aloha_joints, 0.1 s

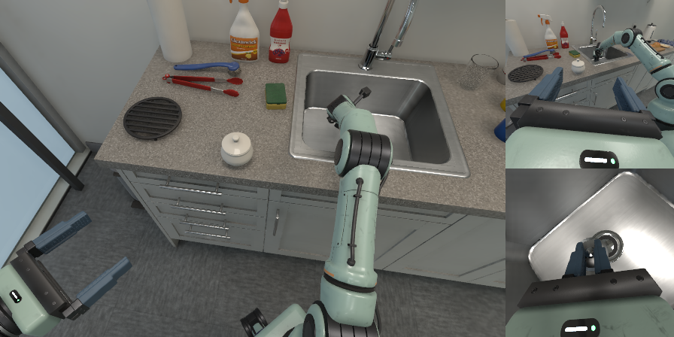R joints 40 41 -8 63 128 -27 69, 363 -733 826, 16 -65 -74, -97 -24 0, 19. L joints -21 -15 -23 129 67 65 53, 264 62 1139, 23 -96 -13, -97 -22 -11, 94. Torso joints 283. Camera 13 -42 1554, 45 -33 -83, -59 -80 0
[-0.375, -0.259, -0.403, 2.245, 1.161, 1.128, 0.921, 1.00, 0.699, 0.715, -0.139, 1.095, 2.241, -0.476, 1.207, 0.21, 0.283]

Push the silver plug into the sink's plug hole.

[-0.375, -0.258, -0.404, 2.245, 1.161, 1.129, 0.921, 1.00, 0.777, 0.763, -0.126, 1.073, 2.246, -0.407, 1.179, 0.01, 0.283]
